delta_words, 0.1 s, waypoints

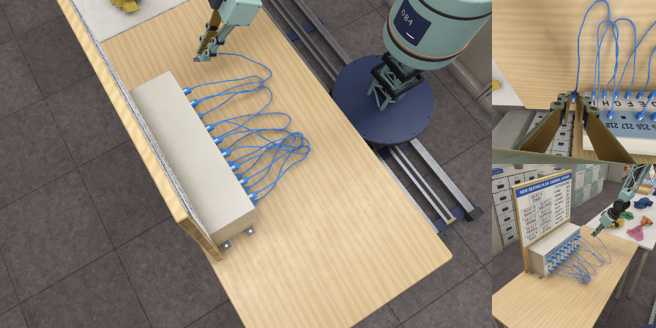R -139 924 679, -47 87 -17, 35 1 -94, 15. Camera 1093, -2 94 33, 100 2 0

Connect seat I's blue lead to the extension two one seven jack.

R right 30 up 30 near 100 tipnear 1 ccw 7 close 15
